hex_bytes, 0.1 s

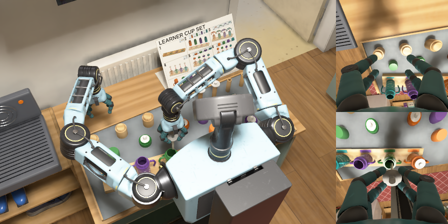R -13 1161 735, 1 100 1, 96 -1 29, 23, tips 19 -19 130, 19 20 130, -19 20 130, -19 -19 131. L -320 1191 888, 0 100 0, 96 0 28, 60, tips 19 38 131, 19 -38 131, -19 -38 131, -19 38 131. Base. Camera 1403, -2 81 59, 100 3 0

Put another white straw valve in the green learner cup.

800800800800800800EC1800800800800800800800800800800800800800800800800800800762800800800800800800800800800800800800800800800
